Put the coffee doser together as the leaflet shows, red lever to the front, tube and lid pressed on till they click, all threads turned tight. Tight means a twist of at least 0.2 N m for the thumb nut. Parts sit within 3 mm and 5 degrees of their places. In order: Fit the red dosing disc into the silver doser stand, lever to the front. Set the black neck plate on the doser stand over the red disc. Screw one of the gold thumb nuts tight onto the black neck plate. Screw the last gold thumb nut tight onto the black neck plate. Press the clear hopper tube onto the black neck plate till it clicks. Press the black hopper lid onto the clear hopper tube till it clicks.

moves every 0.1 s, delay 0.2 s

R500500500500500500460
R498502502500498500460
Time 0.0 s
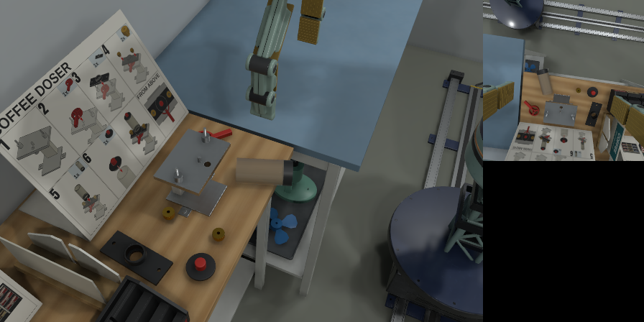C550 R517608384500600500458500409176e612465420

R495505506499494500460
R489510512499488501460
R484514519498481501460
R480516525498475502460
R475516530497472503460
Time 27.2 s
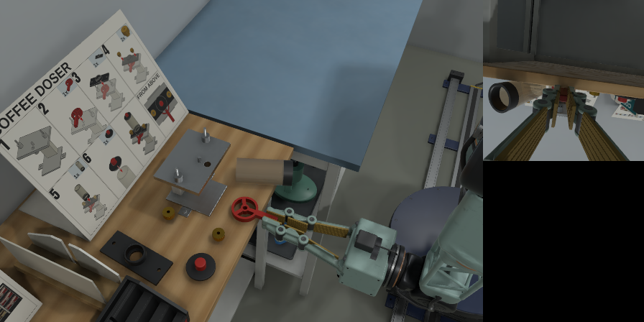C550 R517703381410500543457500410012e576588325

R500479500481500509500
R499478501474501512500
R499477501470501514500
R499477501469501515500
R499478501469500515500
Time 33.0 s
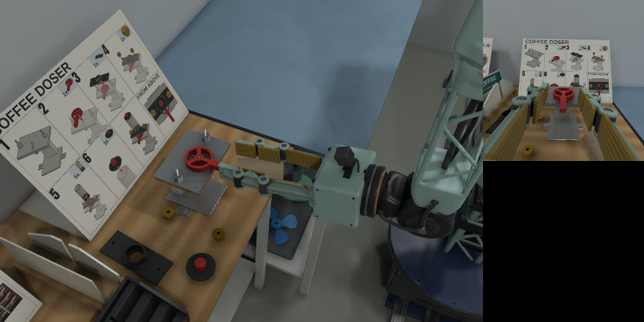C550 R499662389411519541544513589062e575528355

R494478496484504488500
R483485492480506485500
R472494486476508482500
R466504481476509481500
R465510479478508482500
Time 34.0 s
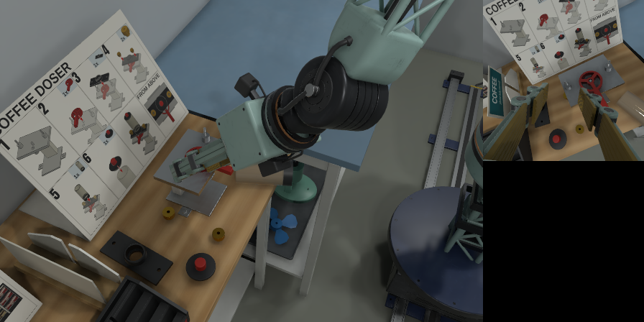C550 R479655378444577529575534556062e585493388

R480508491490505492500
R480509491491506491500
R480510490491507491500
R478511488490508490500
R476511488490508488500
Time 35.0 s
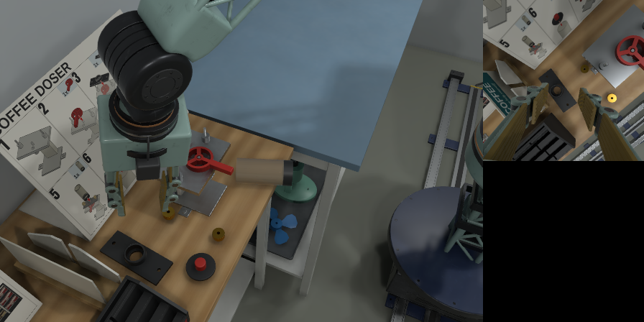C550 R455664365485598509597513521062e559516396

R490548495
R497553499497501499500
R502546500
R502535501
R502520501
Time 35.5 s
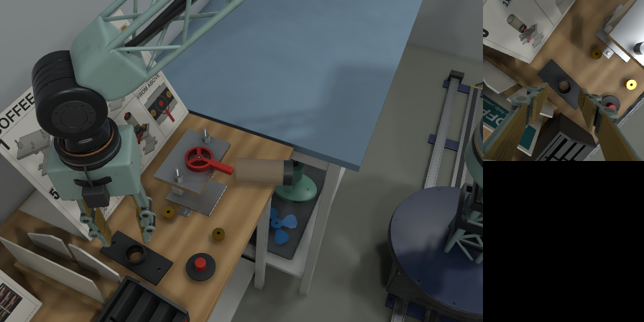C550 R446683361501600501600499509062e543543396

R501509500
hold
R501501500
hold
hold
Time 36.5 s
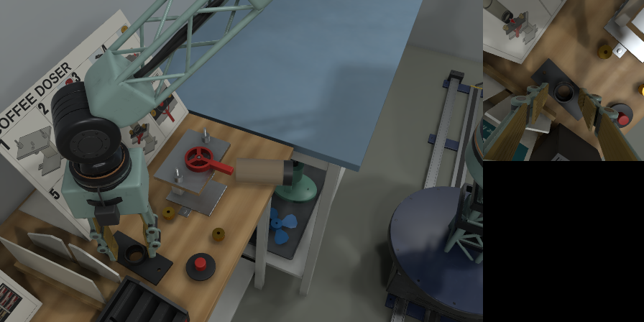C550 R446695361500600500600500509062e541549395

hold
hold
R500499500500500500470
hold
hold
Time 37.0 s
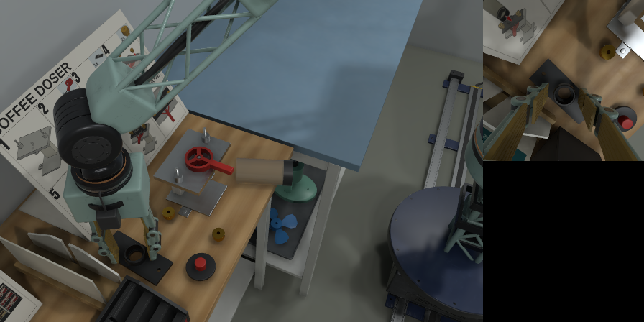C550 R446697361500600500600500509062e540550395

hold
hold
hold
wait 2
R500496500
R500489500
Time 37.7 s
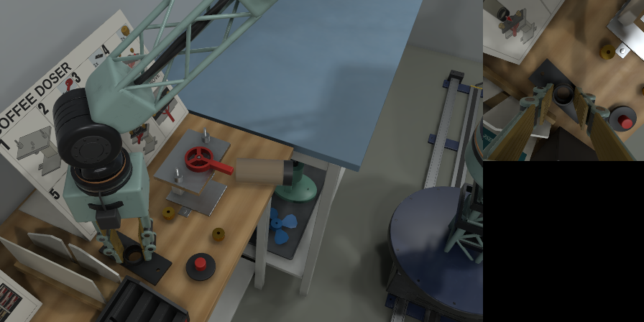C550 R446697361500600500600500509042e540550395

R500476500500501500500
R500464500500502500500
R500454500501506500500
R501448501501510499500
R503450504500517499500
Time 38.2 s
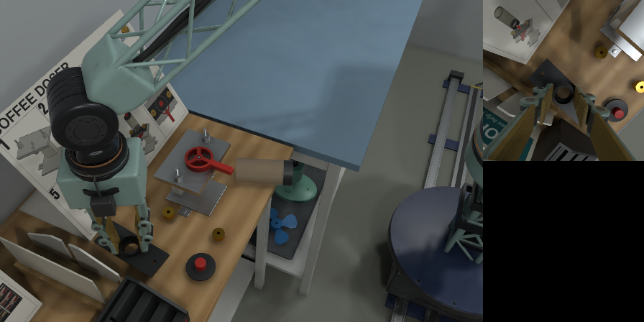C550 R446686361499600499600501507042e542544396

R507454510500524498500
R515463520500529499500
R522471530500531499500
R528477538500532499500
R529479542500531498500
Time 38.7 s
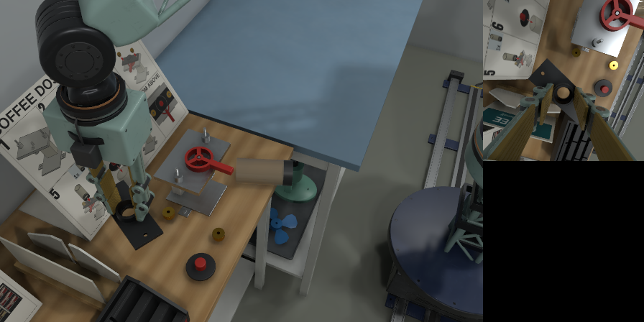C550 R451663367499600500594501467042e550527401

R530480542500531497500
R530480542501532497500
R529482541501531497500
R527486538501530498500
R522497531501528498500
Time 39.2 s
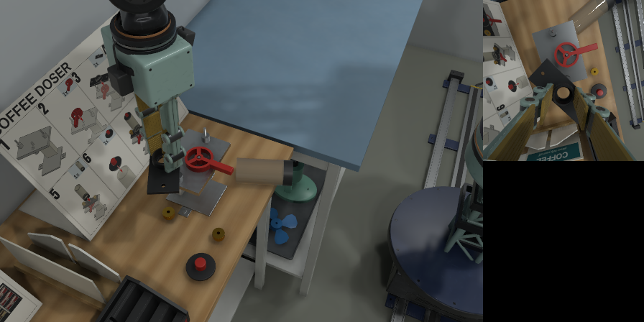C550 R466652388498600499560500420042e562504414

R515508521501524498500
R507517511501516498500
R502518504501509498500
R501513501
R500506500
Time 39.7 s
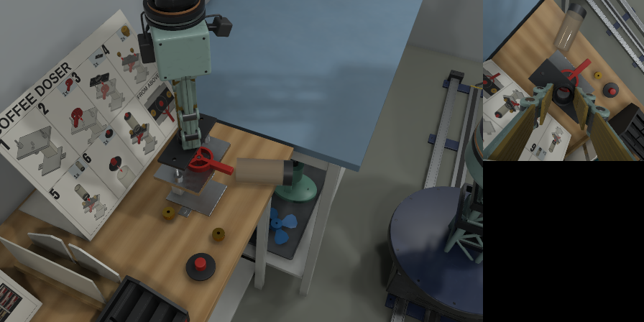C550 R475653400499600499522499403042e568497421

hold
hold
hold
R500501500
R501503501
R501505502
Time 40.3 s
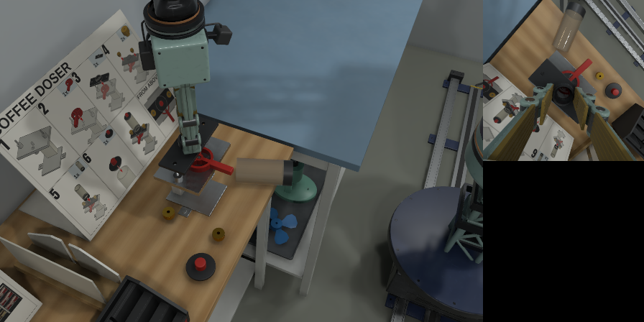C550 R475656400500600500521500402042e566499421

R501507502
R500509501
R500511500
R500511500
R500510500
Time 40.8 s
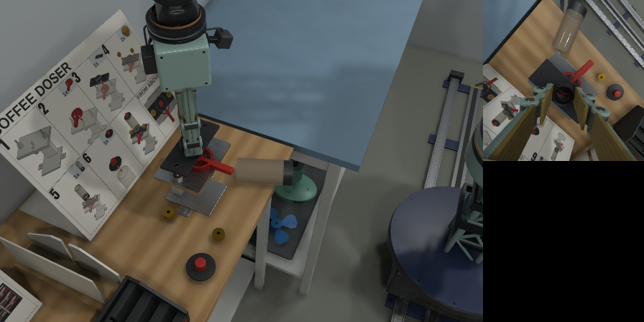C550 R475659401500600500521500402042e565500421

R500508500
R500505500
hold
hold
R500501500500500500512
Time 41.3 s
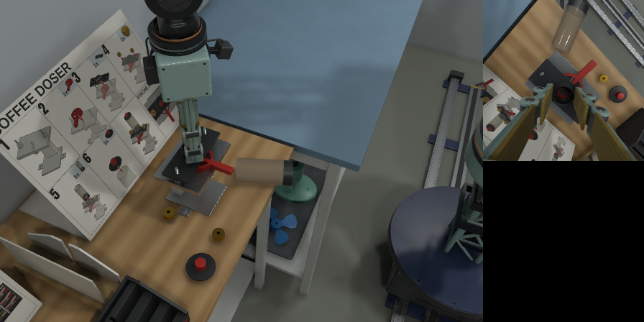C550 R475664401500600500521500402042e563502420

hold
hold
hold
hold
hold
hold
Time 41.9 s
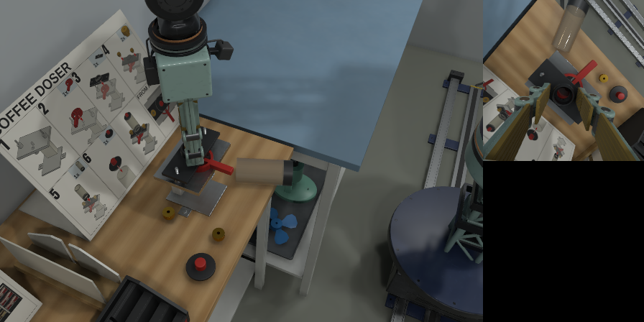C550 R476664401500600500521500402054e563502420

hold
R500495499
R500488499500500500488
R499474499501498499500
R497466498502496497500
R490470491503494494500
R482482484504493493500
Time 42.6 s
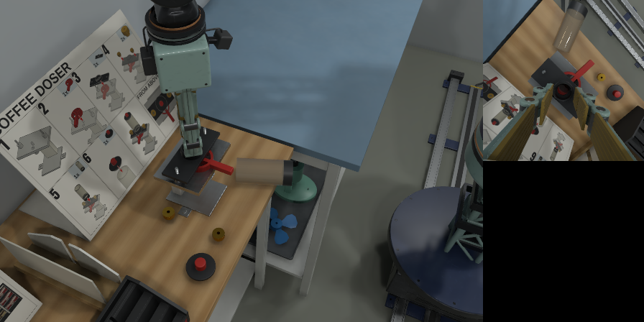C550 R475656400500600500523500403042e565500421

R472501475505492492500
R467513470505492492500
R465521469504493493500
R468521471504493494500
R471519474503494495500
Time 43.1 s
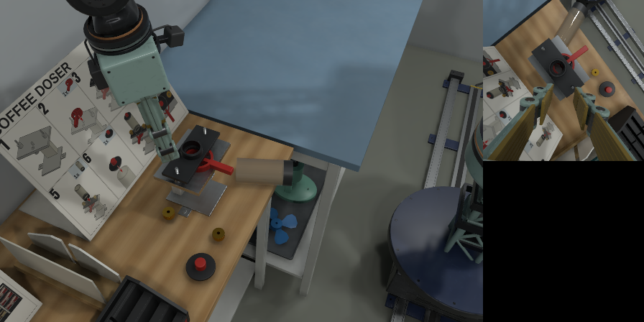C550 R462652389513599508536503407042e556513413

R475524476502494495500
R479526481502494495500
R489534489503493495500
R501545499503492494500
R512552507502492493500
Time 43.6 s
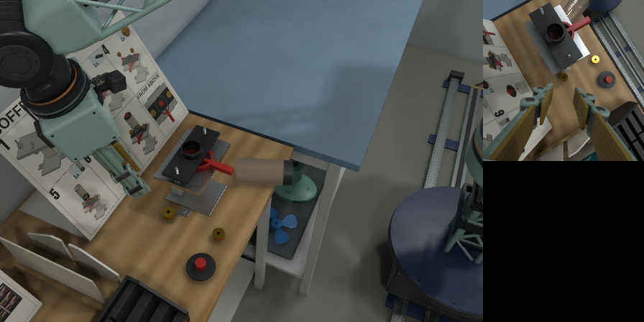C550 R449663377523596515546503411042e539547401

R516554512502493493500
R516546511502495495500
R512534508501497497500
R507520505500498499500
R503511503500499500500
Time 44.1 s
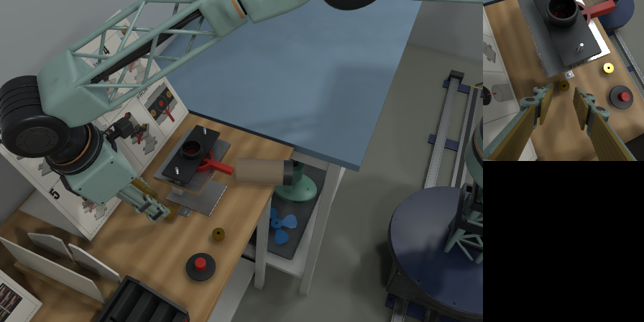C550 R455688381532592522557500418042e533567398

R501503501
hold
R500500500
hold
hold
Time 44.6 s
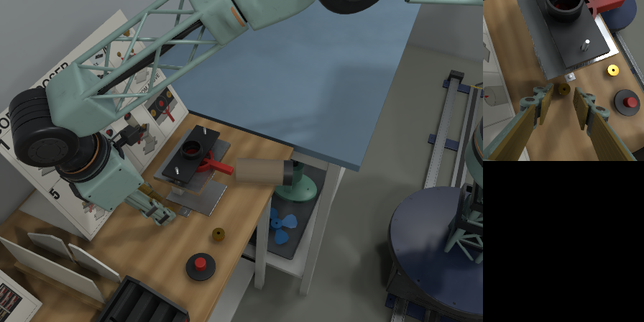C550 R457692382532592522558500418042e533569398

R501502500
R503505501
R504509502
R504511503
R504511502
R503508502
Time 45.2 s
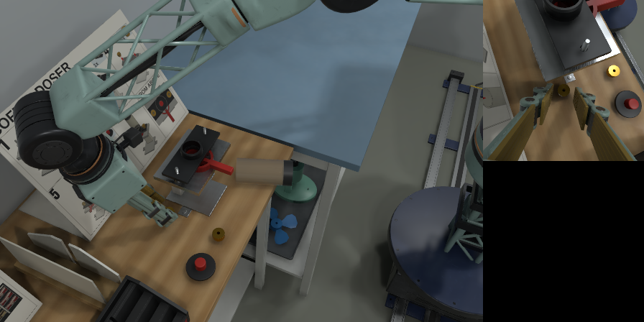C550 R458694383532592522558500418042e533568398

R502505501
hold
hold
R500499500500500500472
hold
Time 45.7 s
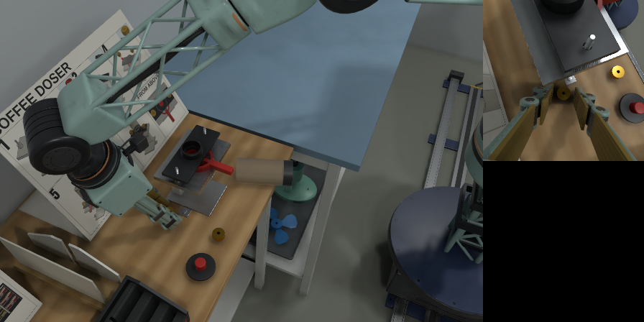C550 R459698384532592522558500418042e533568398

hold
hold
hold
hold
hold
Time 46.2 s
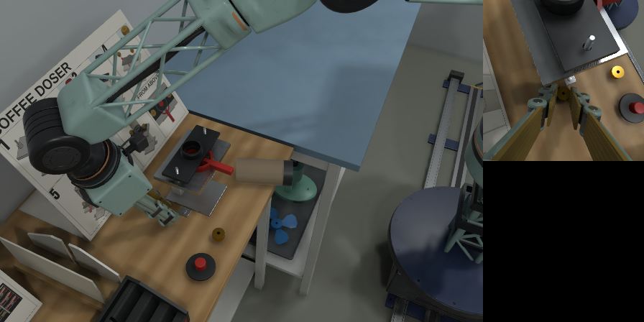C550 R459698384532592523558500418024e533568398

hold
R498495498
R496488497500499500500
R491475494500496501500
R487464491499492501500
R484453488499486501500
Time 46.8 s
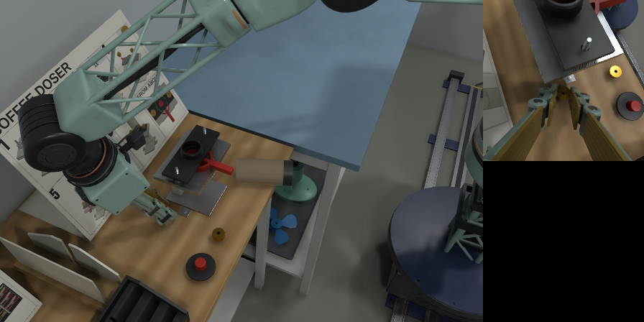C550 R458695383532592523559500419024e533568398

R482448487499483501500
R483445488499482501500
R486449492499481501500
R497458502500481501500
R509468513501483501500
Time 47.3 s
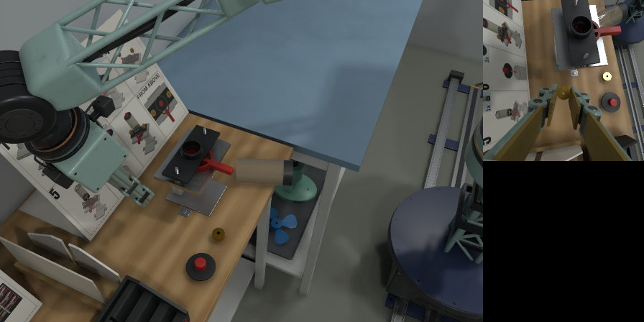C550 R449669377523594527578499438024e537560394

R520478524501484501500
R527484529500485501500
R532486534500485500500
R535485538501484499500
R538484541501483499500
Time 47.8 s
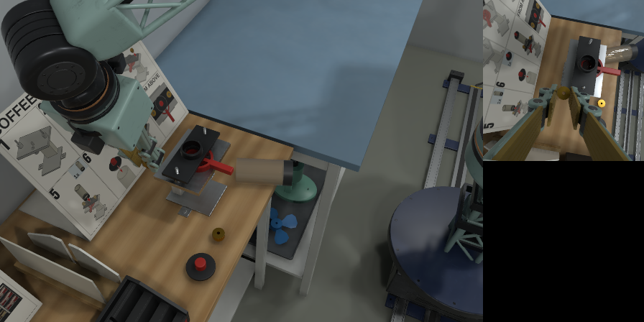C550 R458656387511594533594501465024e548533396

R540485542502482499500
R537490538503483498500
R530501531503484497500
R520511522503487497500
R509518511503492498500
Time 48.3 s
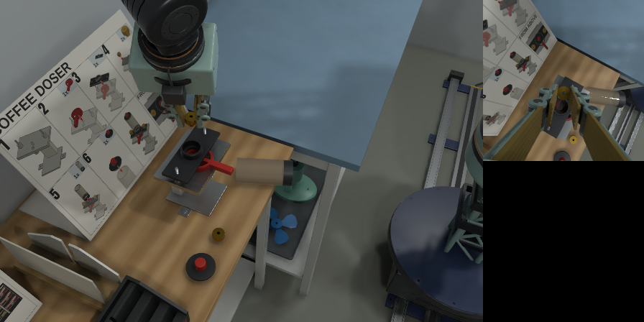C550 R477650407499593537600502498024e566502407

R502517503502496499500
R500511500
R500504500
R500501500
hold
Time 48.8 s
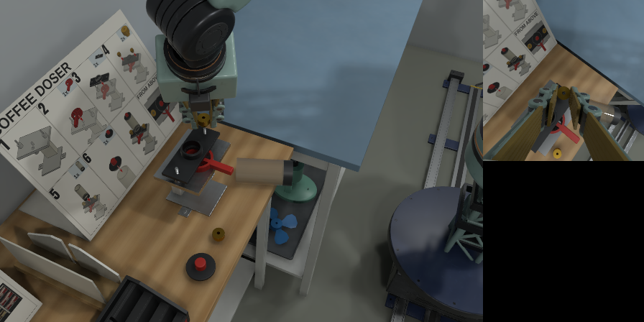C550 R481657411497592540600500509024e568501407

hold
hold
R500501500
R500502500
R500504500
R500506500
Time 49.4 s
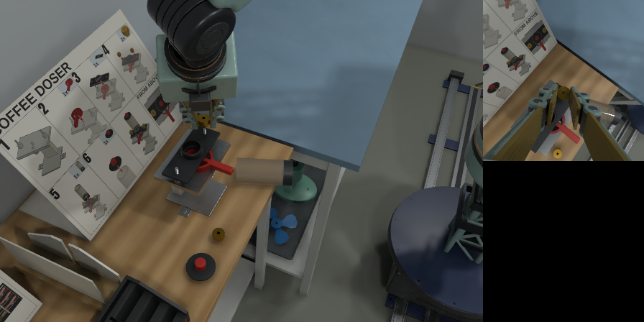C550 R481657412497592539600500509024e568501407

R500509500
R500509500
R500508500
R500506500
hold
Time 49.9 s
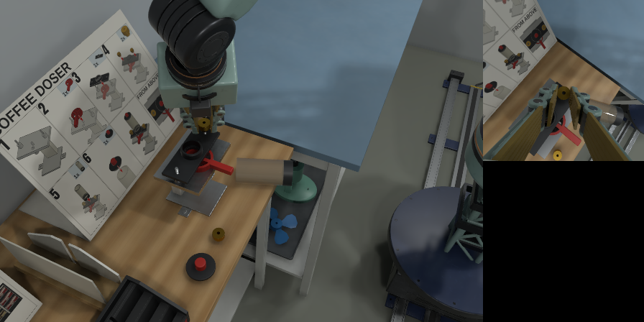C550 R481661411497592539600500509024e566503407

hold
R500502500500500500510
hold
hold
hold
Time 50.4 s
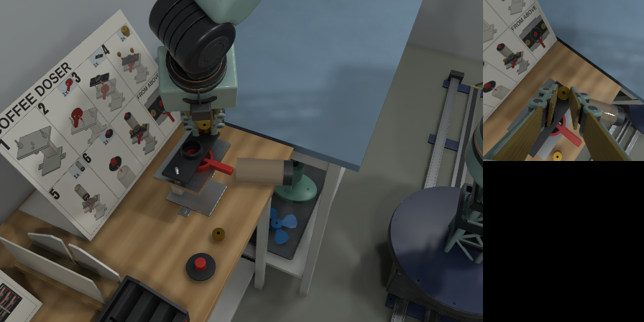C550 R481662411497592539600500509024e565504406

hold
hold
R500500501498500500500
R500499501494500500500
R500499502489500499500
R500499503485500498500
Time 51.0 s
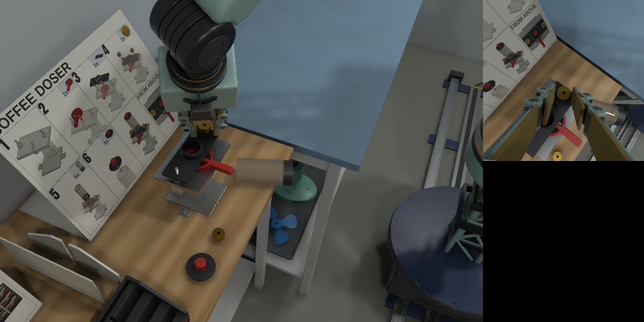C550 R481662412497593538600500509034e565503407

R500499504482500498500
R500499504480500498500
R499498503482500498500
R498498503485500499500
R500499502490500499500
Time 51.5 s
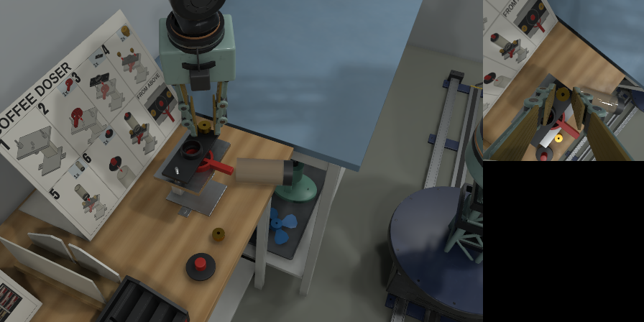C550 R481662413499599512600500509034e567498420

R500500501
hold
hold
R500499500499500500500
hold
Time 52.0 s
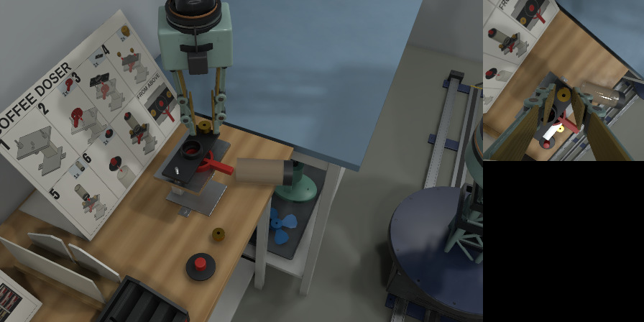C550 R481662414500600501600500509034e566497427

hold
R500501500500500500481
hold
hold
hold
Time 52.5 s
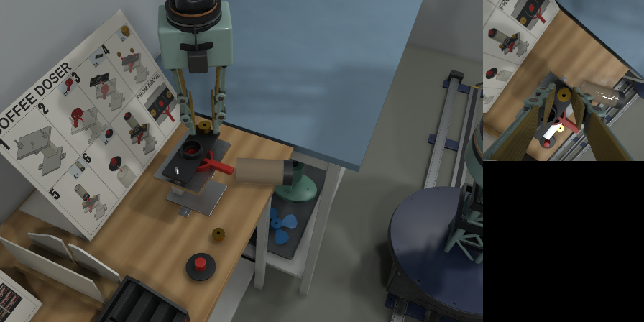C550 R481662414500600500600500509031e566497428

hold
hold
R500500499500510500500
R500500499500526500500
R500500499500538500500
